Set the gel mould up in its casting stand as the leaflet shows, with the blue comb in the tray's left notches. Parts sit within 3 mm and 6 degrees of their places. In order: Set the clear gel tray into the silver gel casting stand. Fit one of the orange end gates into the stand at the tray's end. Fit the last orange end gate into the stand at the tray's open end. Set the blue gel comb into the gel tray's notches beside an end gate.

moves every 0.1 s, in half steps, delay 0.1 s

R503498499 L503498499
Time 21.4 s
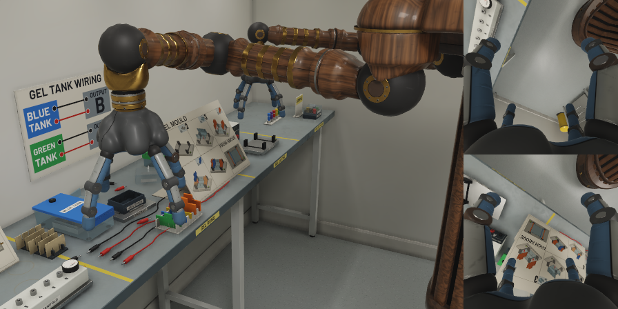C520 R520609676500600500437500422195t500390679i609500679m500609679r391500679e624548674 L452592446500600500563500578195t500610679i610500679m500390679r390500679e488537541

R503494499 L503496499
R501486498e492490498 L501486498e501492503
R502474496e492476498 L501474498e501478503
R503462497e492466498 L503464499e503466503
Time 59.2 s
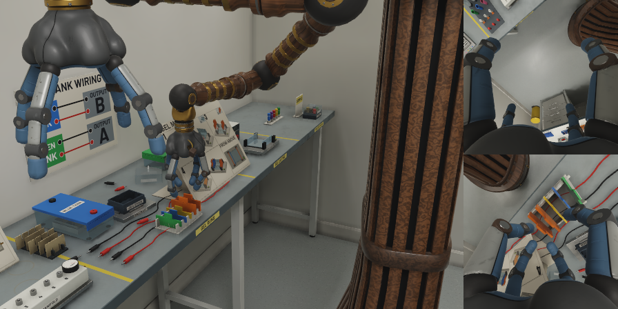C520 R458647584500600500411500546045t500468679i573500679m500533679r475500679e527574663 L445549407500600500526500597195t500610679i610500679m500390679r390500679e440493509

R502532501
R502518501
R502510501
R502506501e496498500
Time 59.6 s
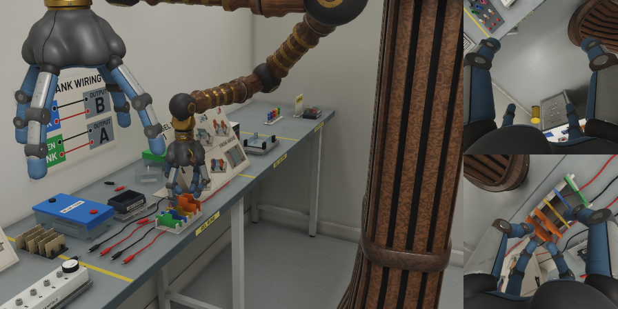C520 R458653584501600500411500545045t500468679i573500679m500533679r475500679e528576661 L445549407500600500526500597195t500610679i610500679m500390679r390500679e440493509

Re495496502
R503500499
hold
hold
hold
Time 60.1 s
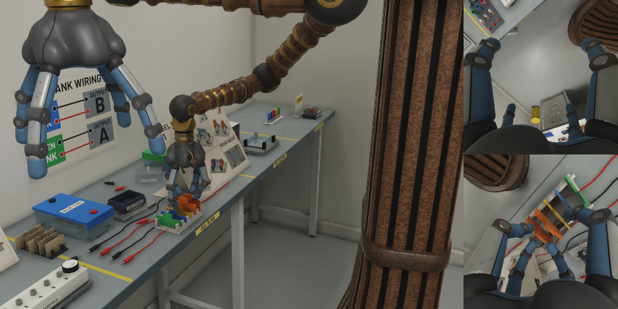C520 R458654583500600500411500545045t500468679i573500679m500533679r475500679e527576661 L445549407500600500526500597195t500610679i610500679m500390679r390500679e440493509

Rt500504501m500497500
hold
hold
Rt500505499m500497500
Rt500506499m500497500
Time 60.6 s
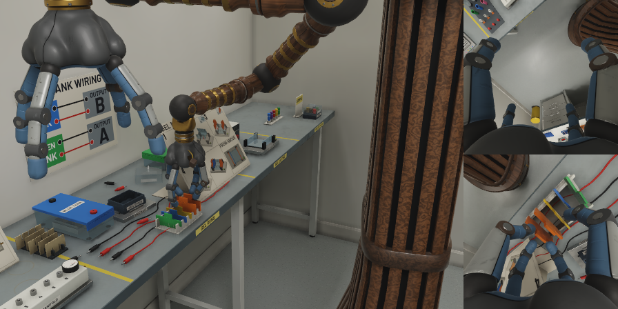C520 R458654583500600500411500545039t500472680i573500679m500530679r475500679e527576661 L445549407500600500526500597195t500610679i610500679m500390679r390500679e440493509

Rm500497500
Rm500497500
Rm500497500
Rm500497500
Rt500502499
Rt500503499m500497500
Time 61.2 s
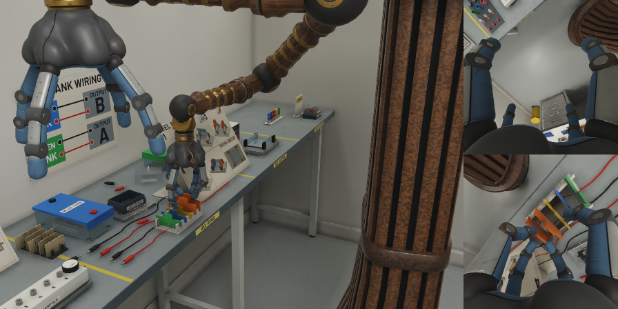C520 R458654583500600500411500545030t500477679i573500679m500526680r475500679e527576661 L445549407500600500526500597195t500610679i610500679m500390679r390500679e440493509

Rt500504498
R504498502t500505498
R504492502m499496499
R502484501m499495498
R502474501
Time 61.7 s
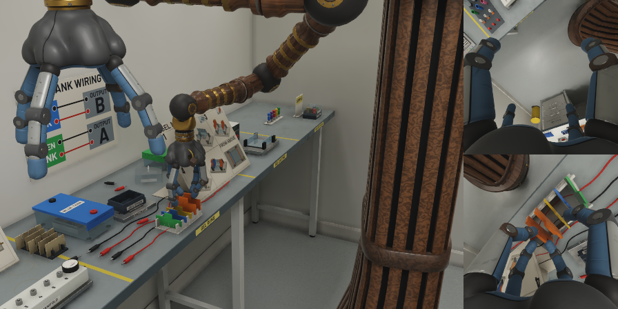C520 R458653584500600500411500545029t500479679i573500679m500527681r475500679e527576662 L445549407500600500526500597195t500610679i610500679m500390679r390500679e440493509

R502464501
R502450501
R502438501e484478510
R504424502e481472513
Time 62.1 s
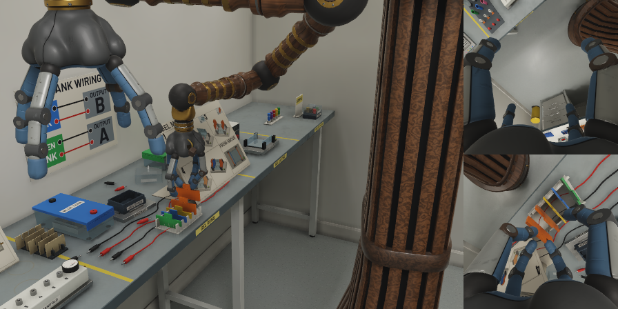C520 R458643584500600500411500546028t500479679i573500679m499527681r475500679e526574663 L445549407500600500526500597195t500610679i610500679m500390679r390500679e440493509

R504414502500500500500e477472511
R503408499e474470508
R503408499500500500500e462448515
R502408501e454430523
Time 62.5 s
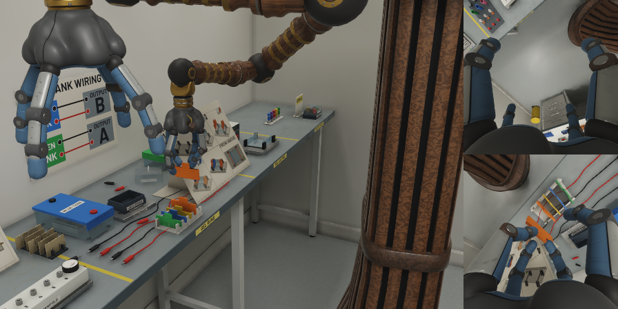C520 R458624583500600500411500546028t500479679i573500679m499527681r475500679e522568666 L445549407500600500526500597195t500610679i610500679m500390679r390500679e440493509

R502412501e458436518
R500420500500500500500e460428519
R503434499e460414524
R502452501e469426519
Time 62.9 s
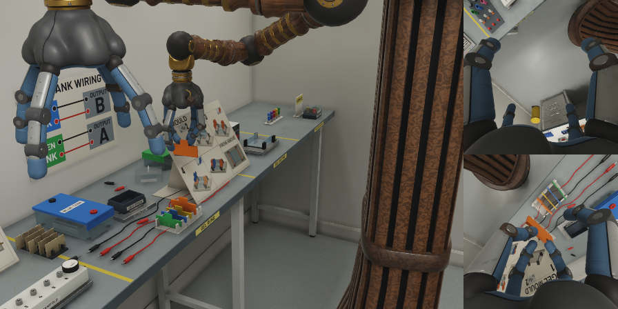C520 R458606584499600500411499545028t500479679i573500679m499527681r475500679e514553671 L445549407500600500526500597195t500610679i610500679m500390679r390500679e440493509

R504468502e482454509
R504482502e492478503
R502494501500500500500
hold
